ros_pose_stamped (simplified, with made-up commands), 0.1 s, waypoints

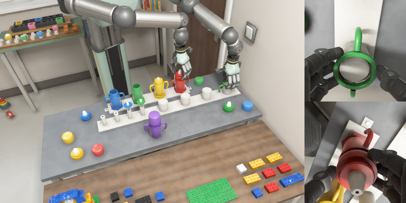R 495 128 126, 1 -2 -100, 98 19 1, 52, tips 0 -34 144, 23 26 146, 0 36 147, -23 29 146. L 693 313 72, -1 0 -100, -93 36 1, 53, tips 0 36 144, 23 -25 146, 0 -35 147, -23 -28 146. Base. Camera 1294 -617 933, -61 41 -68, 61 79 -7
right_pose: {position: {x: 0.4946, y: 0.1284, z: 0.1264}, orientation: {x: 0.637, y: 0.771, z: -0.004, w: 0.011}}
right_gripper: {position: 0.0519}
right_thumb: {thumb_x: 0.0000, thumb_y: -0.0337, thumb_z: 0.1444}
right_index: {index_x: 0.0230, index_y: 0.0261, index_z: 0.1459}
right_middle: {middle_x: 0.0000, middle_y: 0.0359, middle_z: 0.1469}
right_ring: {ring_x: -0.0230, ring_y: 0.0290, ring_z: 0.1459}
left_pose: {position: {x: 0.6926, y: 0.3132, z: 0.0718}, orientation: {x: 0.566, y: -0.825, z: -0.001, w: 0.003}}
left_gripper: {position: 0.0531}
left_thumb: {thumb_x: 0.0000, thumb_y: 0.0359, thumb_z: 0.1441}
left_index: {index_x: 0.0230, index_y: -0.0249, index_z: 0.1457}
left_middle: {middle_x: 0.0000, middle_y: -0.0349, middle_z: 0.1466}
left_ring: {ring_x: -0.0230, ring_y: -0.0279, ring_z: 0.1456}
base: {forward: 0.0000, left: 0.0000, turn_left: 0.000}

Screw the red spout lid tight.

right_pose: {position: {x: 0.4969, y: 0.1273, z: 0.1271}, orientation: {x: 0.641, y: 0.768, z: -0.003, w: 0.012}}
right_gripper: {position: 0.0381}
right_thumb: {thumb_x: 0.0000, thumb_y: -0.0298, thumb_z: 0.1434}
right_index: {index_x: 0.0230, index_y: 0.0257, index_z: 0.1454}
right_middle: {middle_x: 0.0000, middle_y: 0.0329, middle_z: 0.1464}
right_ring: {ring_x: -0.0230, ring_y: 0.0276, ring_z: 0.1454}
left_pose: {position: {x: 0.6928, y: 0.3124, z: 0.0719}, orientation: {x: 0.565, y: -0.825, z: -0.001, w: 0.003}}
left_gripper: {position: 0.0387}
left_thumb: {thumb_x: 0.0000, thumb_y: -0.0104, thumb_z: 0.1240}
left_index: {index_x: 0.0230, index_y: -0.0028, index_z: 0.1384}
left_middle: {middle_x: 0.0000, middle_y: -0.0005, middle_z: 0.1364}
left_ring: {ring_x: -0.0230, ring_y: 0.0008, ring_z: 0.1340}
base: {forward: 0.0000, left: -0.0001, turn_left: 0.000}
